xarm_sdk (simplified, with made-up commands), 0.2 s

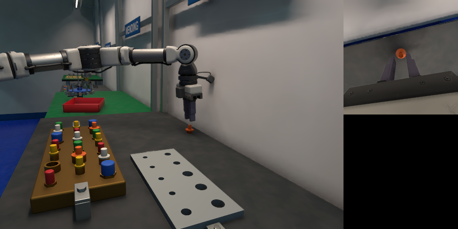R 900 -160 62, 10 -1 -100, -5 -100 1, 27. Base. Camera 473 -845 256, 44 87 -23, 89 -45 3
arm.set_servo_cartesian([900.1, -160.2, 62.1, 179.4, -5.6, -2.7])
arm.set_gripper_position(206)
base.move(0.0, 0.0, 0.0)

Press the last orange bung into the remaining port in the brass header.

arm.set_servo_cartesian([900.2, -160.2, 60.8, 179.5, -5.6, -2.7])
